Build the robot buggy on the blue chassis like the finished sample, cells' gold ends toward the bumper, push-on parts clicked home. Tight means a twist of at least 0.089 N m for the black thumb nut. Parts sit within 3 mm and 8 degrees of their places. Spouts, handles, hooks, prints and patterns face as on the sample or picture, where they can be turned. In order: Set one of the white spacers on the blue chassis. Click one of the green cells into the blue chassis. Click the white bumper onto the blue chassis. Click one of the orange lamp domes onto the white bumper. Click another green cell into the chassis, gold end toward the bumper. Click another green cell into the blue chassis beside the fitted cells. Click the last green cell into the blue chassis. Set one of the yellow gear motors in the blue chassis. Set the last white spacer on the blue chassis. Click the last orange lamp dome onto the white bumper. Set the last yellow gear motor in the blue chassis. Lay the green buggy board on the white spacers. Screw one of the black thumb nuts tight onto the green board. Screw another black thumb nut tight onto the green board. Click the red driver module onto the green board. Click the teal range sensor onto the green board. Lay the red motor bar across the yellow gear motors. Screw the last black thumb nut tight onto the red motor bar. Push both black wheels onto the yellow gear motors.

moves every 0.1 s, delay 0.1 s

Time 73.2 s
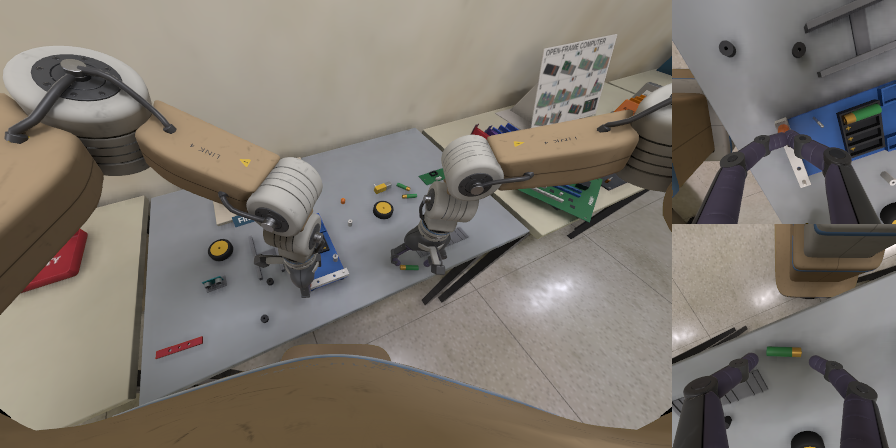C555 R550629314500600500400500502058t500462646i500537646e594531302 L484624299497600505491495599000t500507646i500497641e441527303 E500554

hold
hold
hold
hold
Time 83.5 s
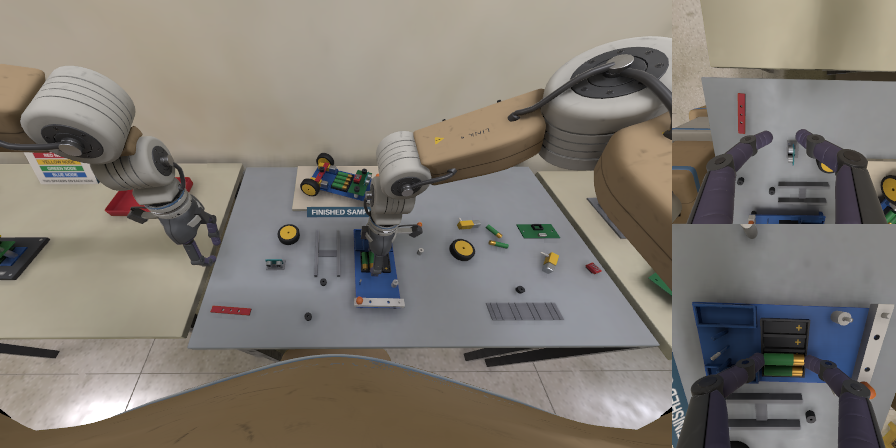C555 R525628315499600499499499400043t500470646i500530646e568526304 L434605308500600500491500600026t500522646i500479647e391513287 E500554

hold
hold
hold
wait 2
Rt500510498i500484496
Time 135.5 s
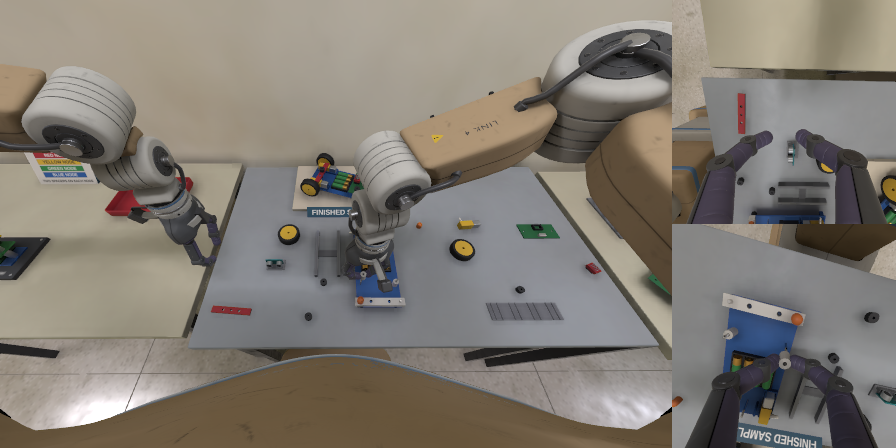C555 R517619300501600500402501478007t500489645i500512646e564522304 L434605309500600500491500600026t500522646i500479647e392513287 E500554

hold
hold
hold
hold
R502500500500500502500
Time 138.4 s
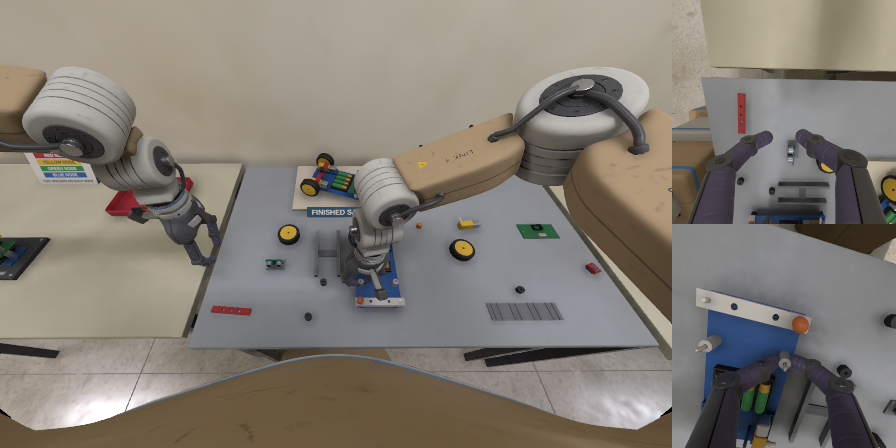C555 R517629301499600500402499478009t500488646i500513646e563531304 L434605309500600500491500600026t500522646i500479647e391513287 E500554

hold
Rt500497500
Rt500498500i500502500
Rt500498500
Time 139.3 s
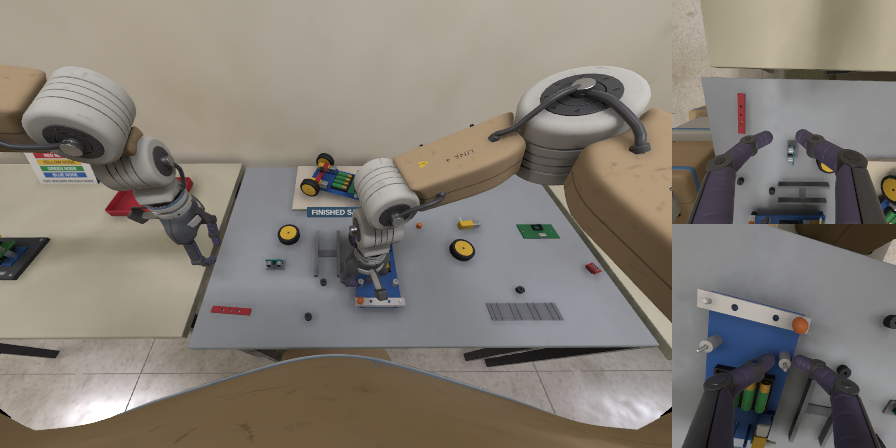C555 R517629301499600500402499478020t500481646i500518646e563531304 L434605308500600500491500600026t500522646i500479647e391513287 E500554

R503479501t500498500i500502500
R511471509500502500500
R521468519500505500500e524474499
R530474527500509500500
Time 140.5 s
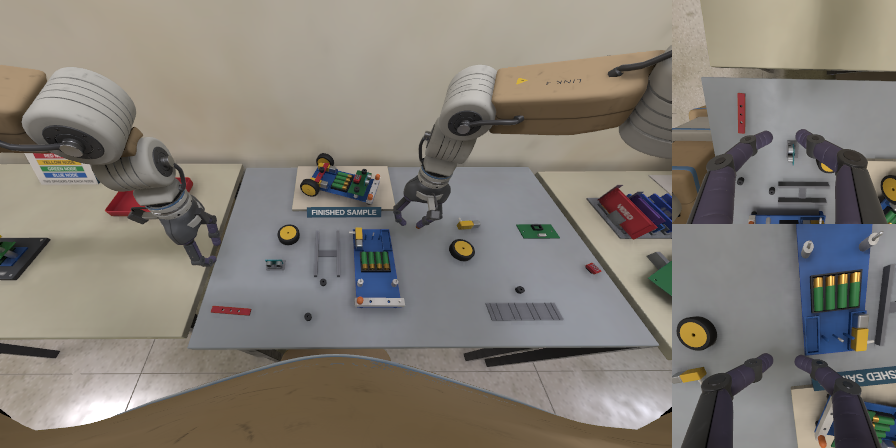C555 R554614338500600500402500519024t500479646i500520646e588521302 L434605308500600500491500600026t500522646i500479647e391513287 E500554

R523509521501508500500
R517510516501506499500
R514513512501504499500
R510516509501503500500
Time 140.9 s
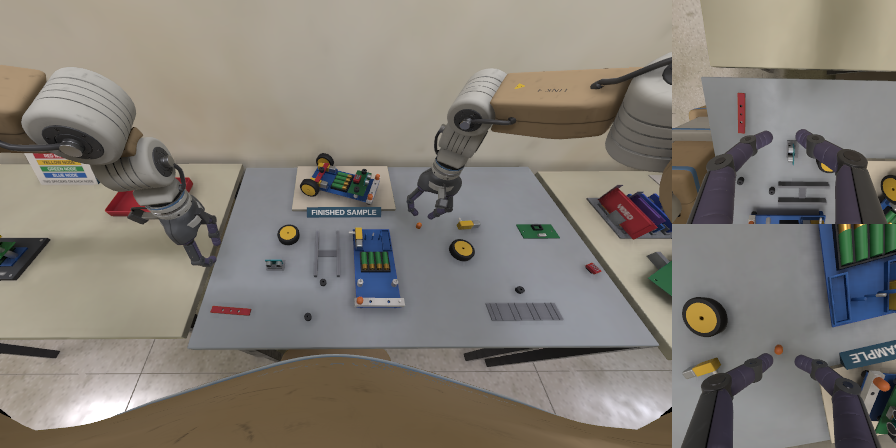C555 R562619346500600500404500528024t500479646i500520646e587526303 L434605308500600500491500600026t500522646i500479647e391513287 E500554

R508519506
R504519503501501500500
R501516500
R500509498
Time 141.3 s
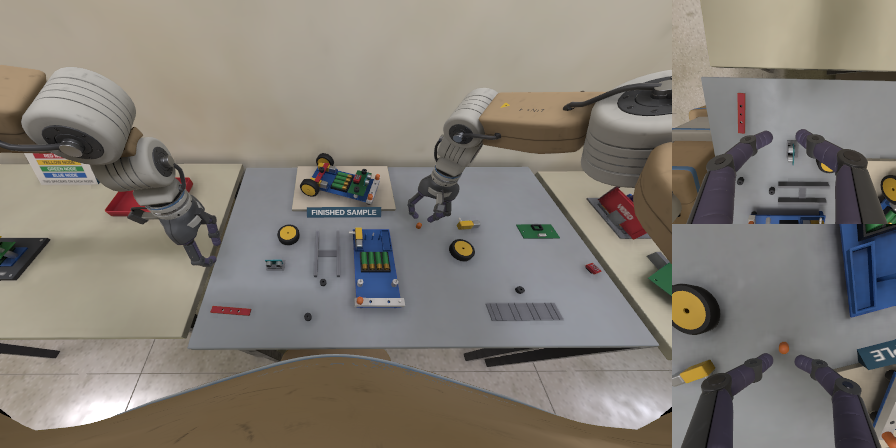C555 R564627348500600500405500530024t500479646i500520646e585531303 L434605308500600500491500600026t500522646i500479647e391513287 E500554

hold
R501499498500500500500
hold
hold
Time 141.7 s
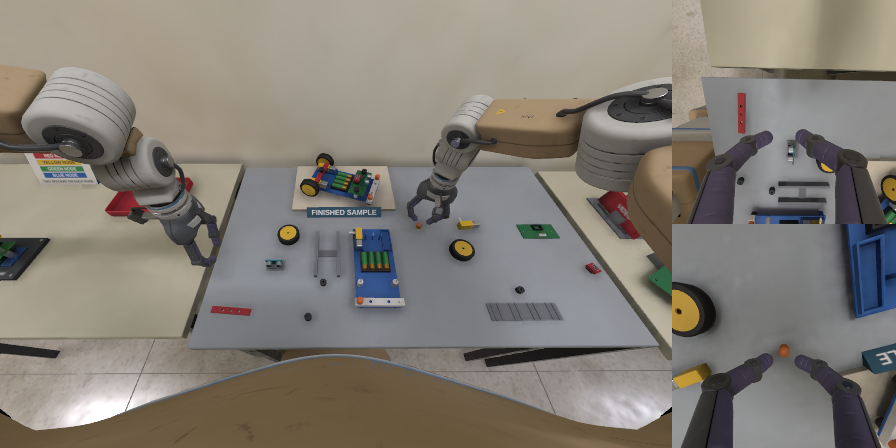C555 R564629348500600500405500530024t500479646i500520646e585533303 L434605308500600500491500600026t500522646i500479647e391513287 E500554

hold
hold
R499498498
hold
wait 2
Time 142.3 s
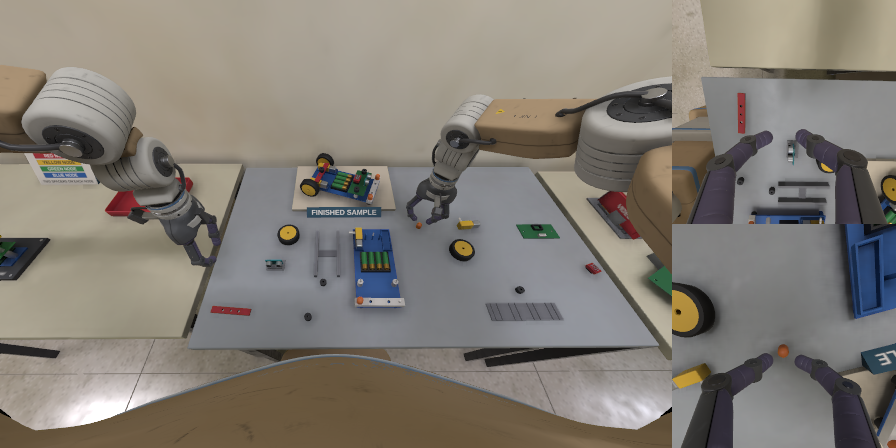C555 R564629348500600500405500530024t500479646i500520646e585533303 L434605308500600500491500600026t500522646i500479647e391513287 E500554

R501505498
R501511498e492507502
R501512498
R501510498500500499500
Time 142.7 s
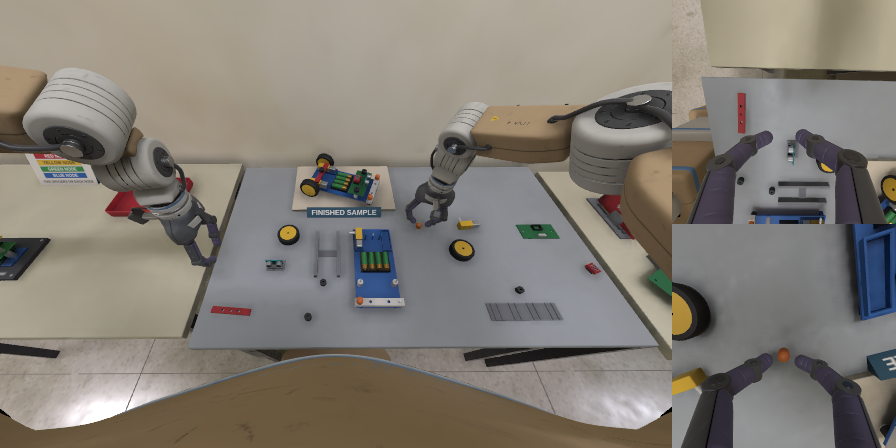C555 R564633348500600500405500530024t500479646i500520646e583535304 L434606308500600500491500600026t500522646i500479647e391513287 E500554

R501506498
hold
R500499498
Rt500505500i500496500
hold
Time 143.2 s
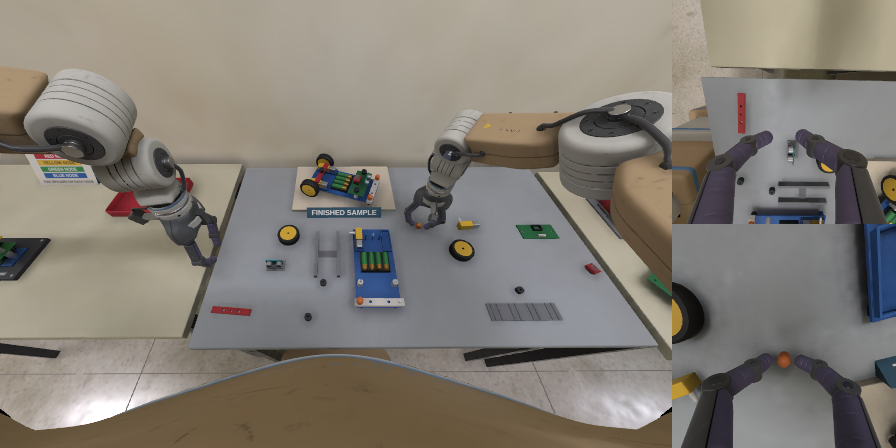C555 R564635348501600500405501530024t500479646i500520646e582537304 L434606308500600500491500600026t500522646i500479647e391513287 E500554

Rt500505500i500496500
Rt500505500i500495500
Rt500505500
Rt500502500i500498500
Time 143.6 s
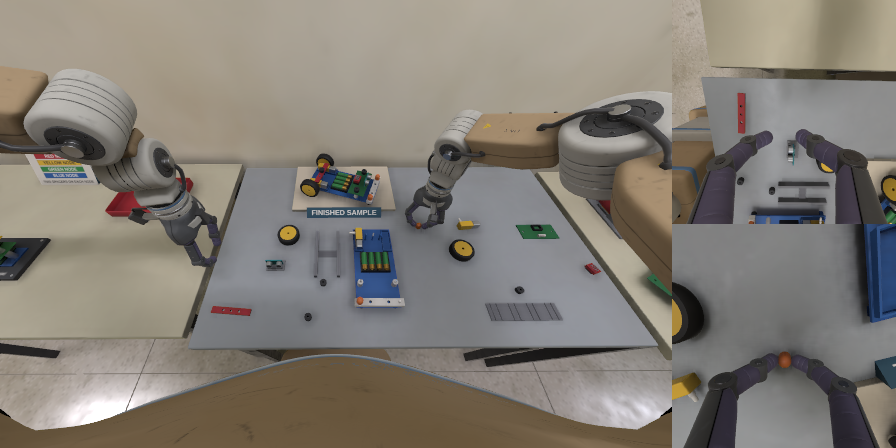C555 R564635348501600500405501530013t500486646i500516647e582537304 L434606308500600500491500600026t500522646i500479647e391513287 E500554

Rt500505498i500491497
Rt500510495i500482492
Rt500515492i500476488
hold
R500500498t500516493i500477489
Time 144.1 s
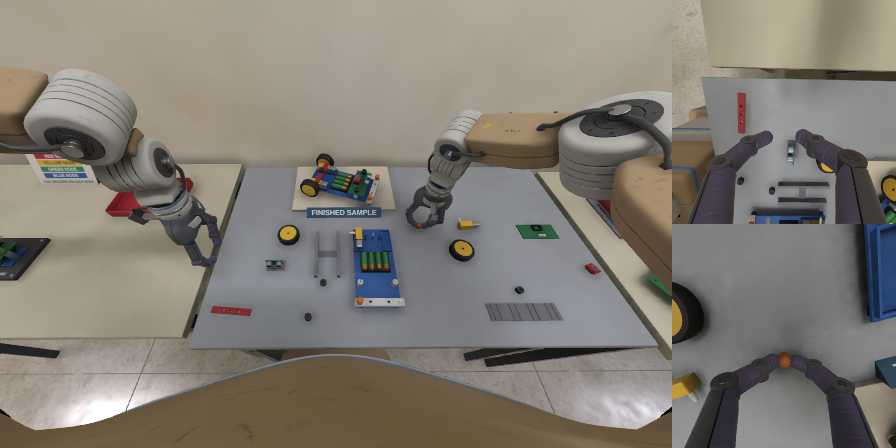C555 R564635348501600500405501530010t500487645i500514646e582537304 L434606308500600500491500600026t500522646i500479647e391513287 E500554

R500499498
R501497498
R501493498
R501487499
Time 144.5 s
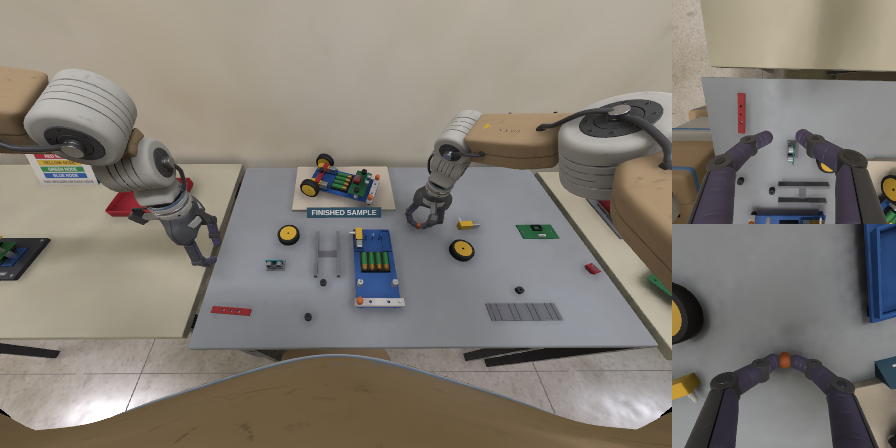C555 R564635348501600500405501530009t500488645i500514646e582537304 L434606308500600500491500600026t500522646i500479647e391513287 E500554

R501480499
R500476498
R500478498
R500482498
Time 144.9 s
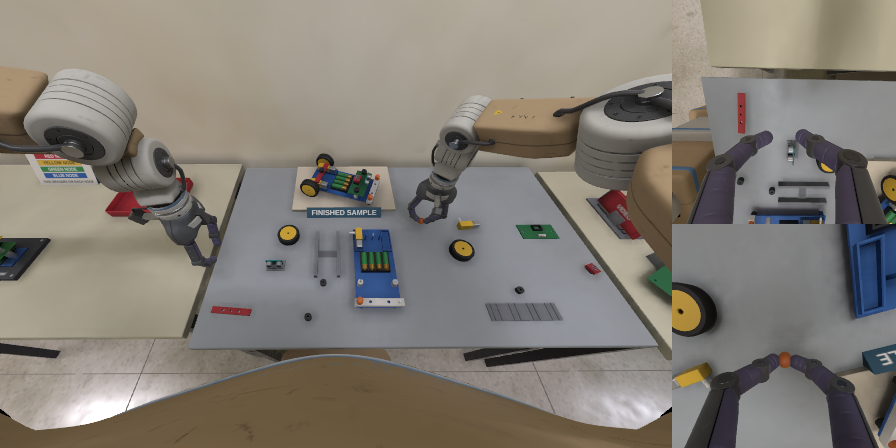C555 R564628348501600500405501530009t500488645i500514646e584531304 L434606308500600500491500600026t500522646i500479647e391513287 E500554

R501489498
hold
hold
hold
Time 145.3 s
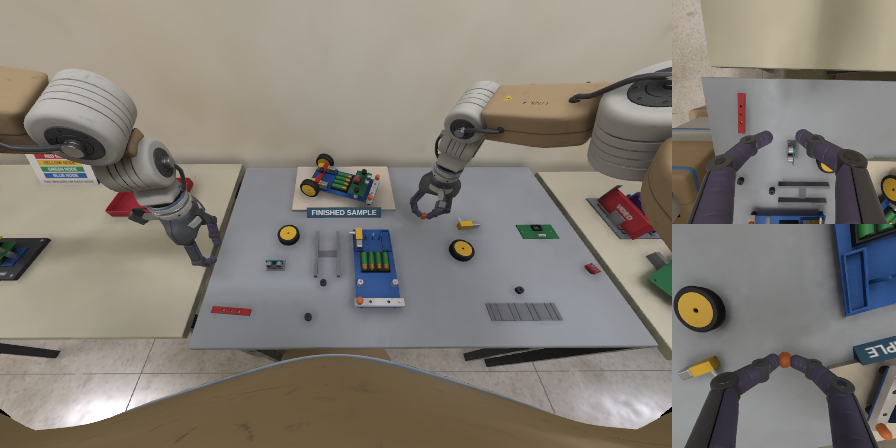C555 R564623348501600500405501530009t500488645i500514646e585528303 L434606308500600500491500600026t500522646i500479647e391513287 E500554

B500499501
B498492506
B495479516
B492466526
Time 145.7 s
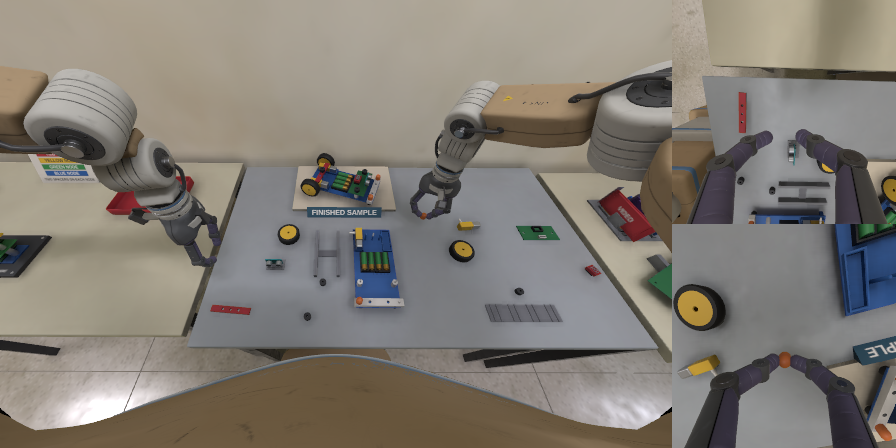C555 R565623348501600500405501530009t500488645i500514646e586528303 L434606308500600500491500600026t500522646i500479647e392513288 E500554

B490456533
B489449538
B489447540
B489451537
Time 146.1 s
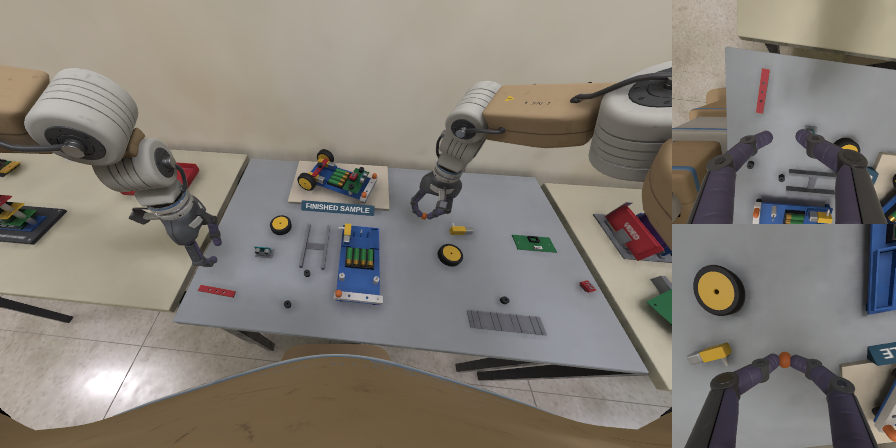C555 R564623348501600500405500530009t500488645i500514646e584528303 L434606308500600500491500600026t500522646i500479647e390513290 E500554

B491460530
B494473520
R497498499500500500500 B497487510
R496498499
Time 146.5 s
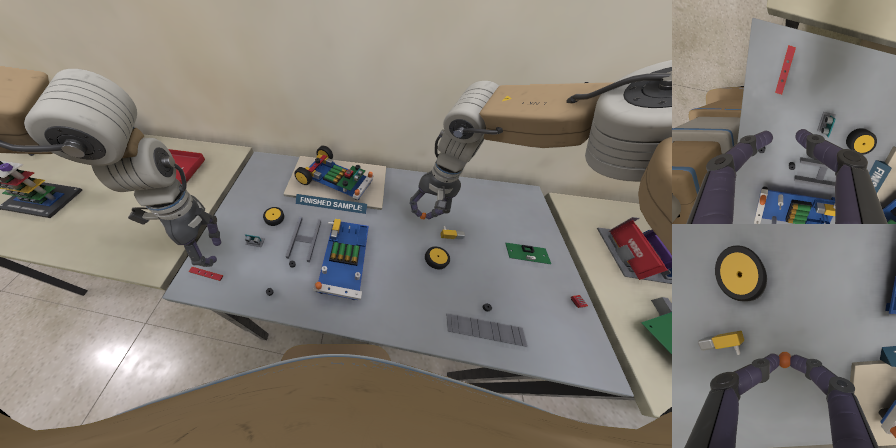C555 R563623348500600500405500530009t500488645i500514646e583529304 L433606309499600500491500600026t500522646i500479647e389513288 E500554

hold
hold
hold
hold
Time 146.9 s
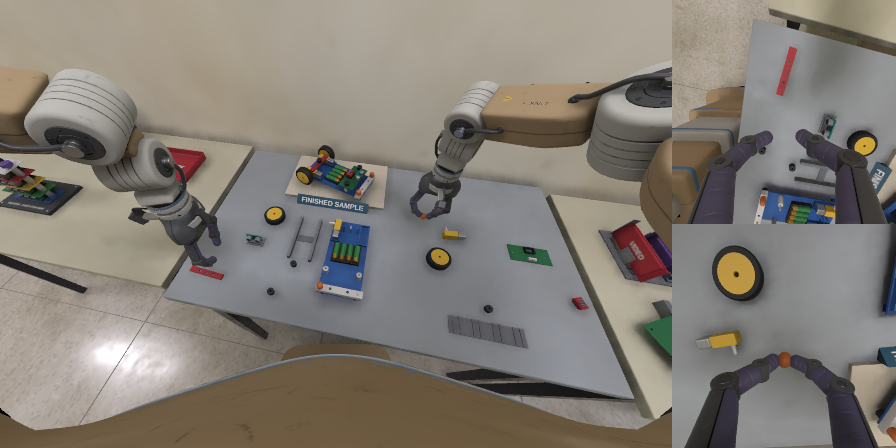C555 R564623348500600500405501530009t500488645i500514646e585529303 L434606308500600500491500600026t500522646i500479647e391513287 E500554

hold
hold
R493498491500499500500
R486497482500495500500
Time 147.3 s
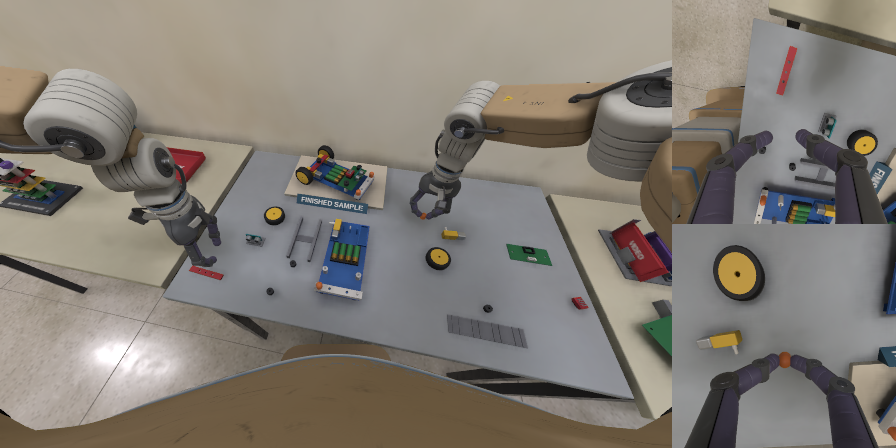C555 R562623347500600500405500530009t500488645i500514646e586528303 L434606308500600500491500600026t500522646i500479647e391513287 E500554

R477497472500486500500
R469497464500477500500
R466496461500471500500
R464495459500467501500
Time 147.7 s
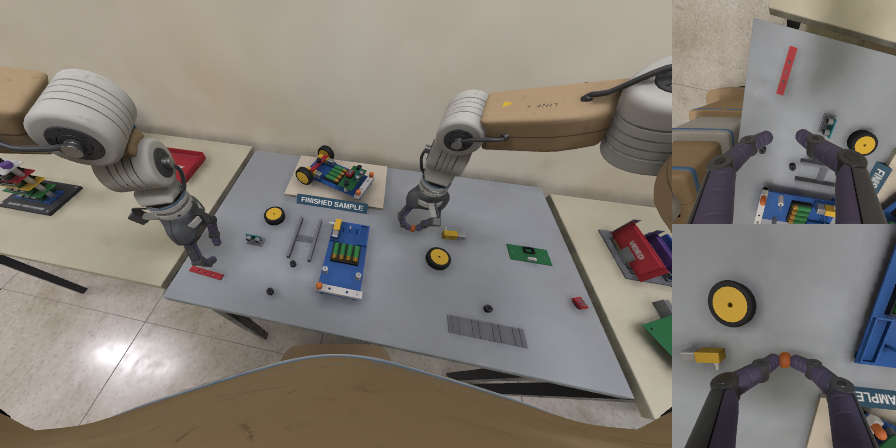C555 R552622335501600501400501505009t500488645i500514646e587526303 L434606308500600500491500600026t500522646i500479647e391513287 E500554

R464496458500465501500e486491502
R464496458500465500500e478491502
R464496459500466500500e472494502
R464497459500466500500
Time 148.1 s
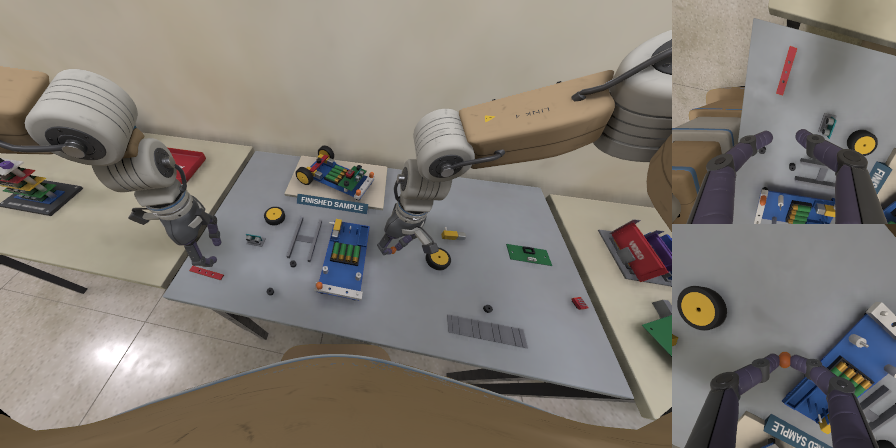C555 R534620315500600501415501448009t500488645i500514646e578521304 L434605308500600500491500600026t500522646i500479647e391513287 E500554

R463495459500466500500
R466497460500469500500
R471500466500477500500
R477504473500486500500
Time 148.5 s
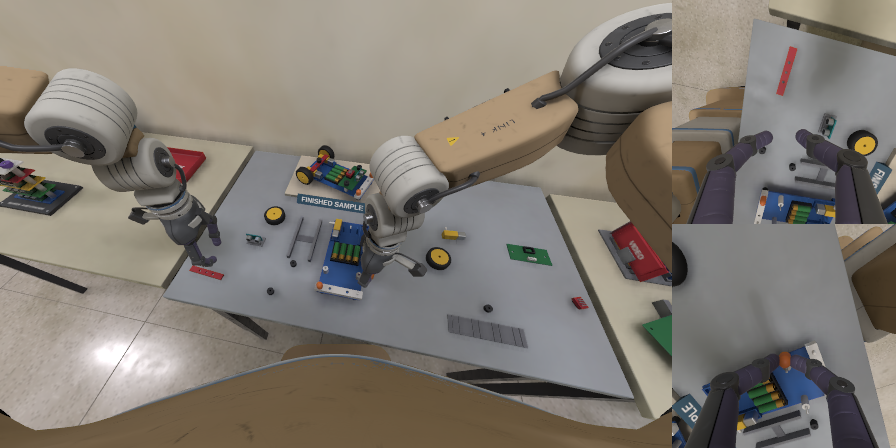C555 R519620298500600502446502416009t500488645i500514646e563520303 L434606309500600500491500600026t500522646i500479647e391513287 E500554

R486508483500494501500
R493511491
R498507496
R500502498500500500500
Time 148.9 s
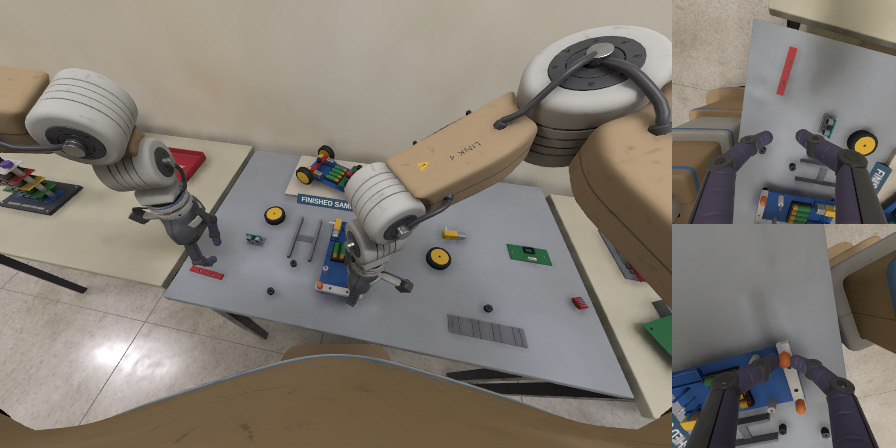C555 R515624293499600502451501413009t500488645i500514646e558523303 L434606309500600500491500600026t500522646i500479647e392513287 E500554

hold
hold
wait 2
R502499500
hold
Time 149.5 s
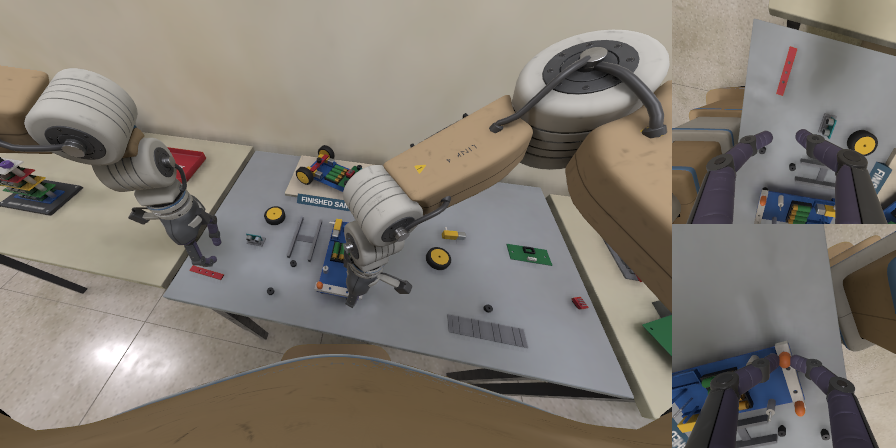C555 R515624293499600502451501413009t500488645i500514646e558524303 L434606309500600500491500600026t500522646i500479647e391513287 E500554

hold
hold
R502499499
R502500499500500501500
R502501499
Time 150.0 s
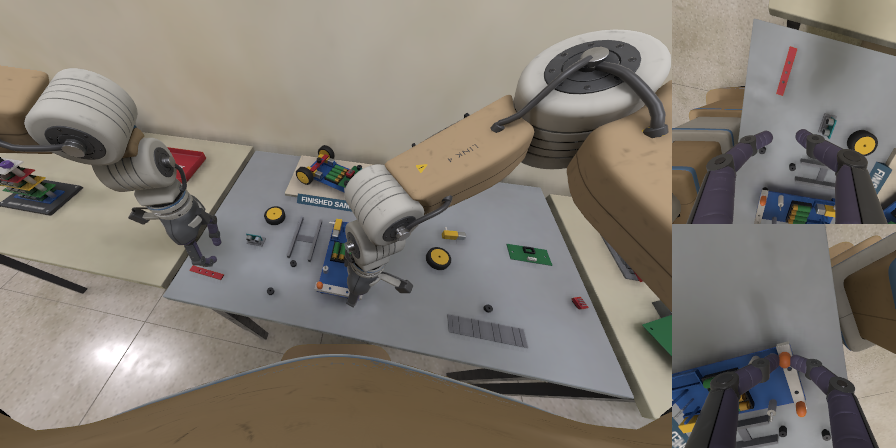C555 R515624293499600502451501413009t500488645i500514646e558524303 L434606309500600500491500600026t500522646i500479647e392513287 E500554

R502502499499500501500
R501502499
R501502499
R501503499
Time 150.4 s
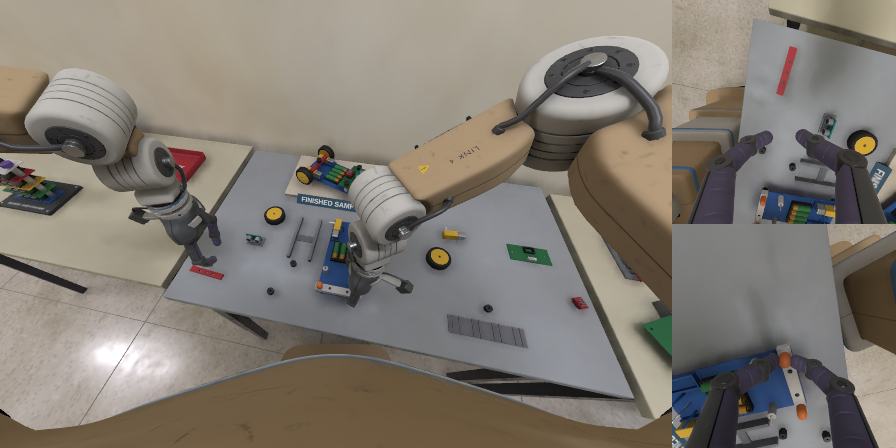C555 R515626293498600501451500413009t500488645i500514646e560525303 L434606309500600500491500600026t500522646i500479647e391513287 E500554

R501503499
R501502499
hold
R501499499
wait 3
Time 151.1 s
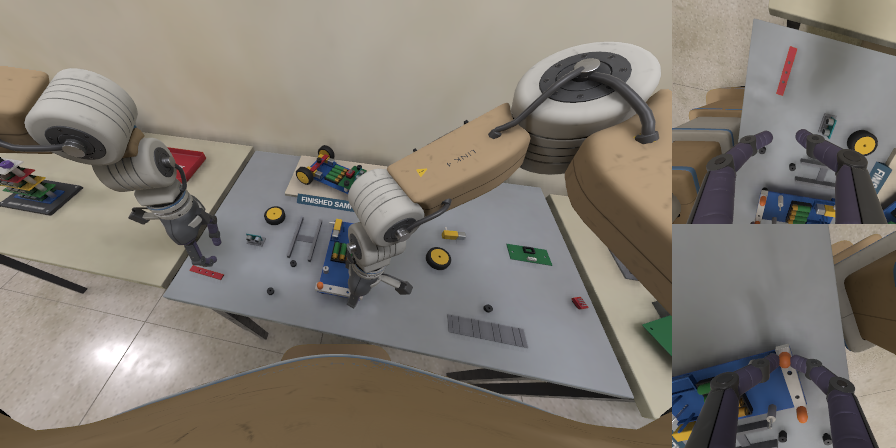C555 R515627293498600501451500413011t500487646i500514646e559526303 L434606309500600500491500600026t500522646i500479647e391513287 E500554

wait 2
Rt500514493i500478490
Rt500507497i500489496
Rt500499500i500500501
Rt500498500i500502500
Rt500496500i500504500
R501499500
Ri500503500
Rt500497500
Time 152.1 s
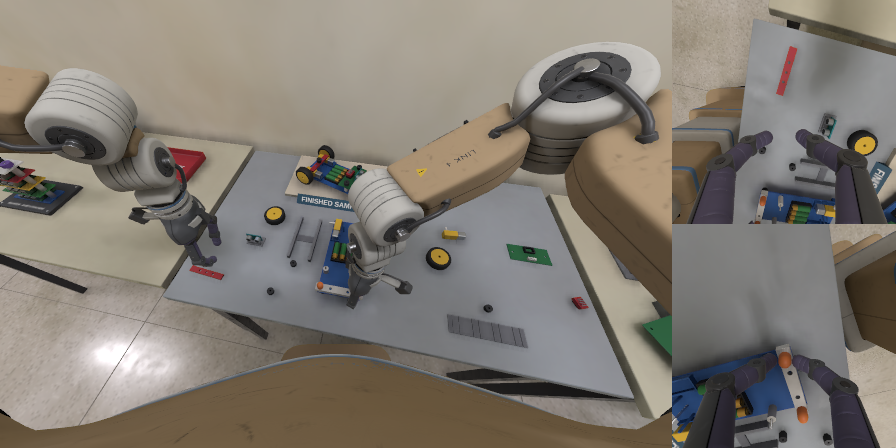C555 R515627294498600501451500413020t500482646i500518646e559526303 L434606309500600500491500600026t500522646i500479647e391513287 E500554

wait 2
R501498498
R501497499
R501497499
R501494499
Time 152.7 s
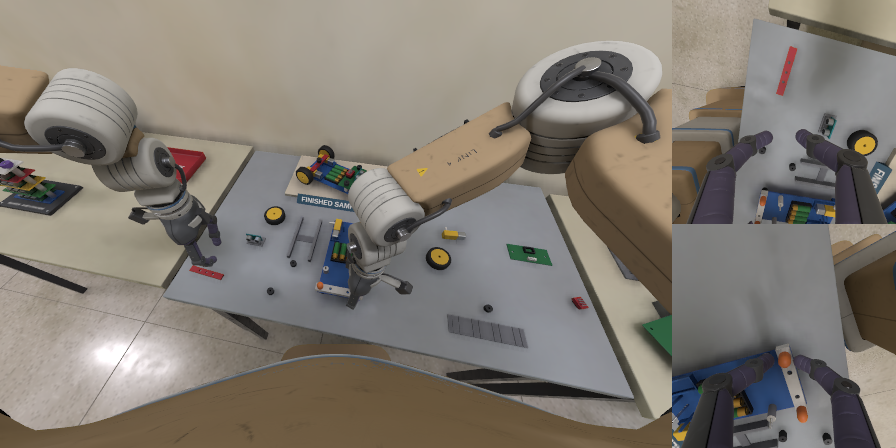C555 R515627294498600501451500413022t500481646i500519646e560526303 L434606309500600500491500600026t500522646i500479647e391513287 E500554

R500490499
R499488499
R500488498
R501491499
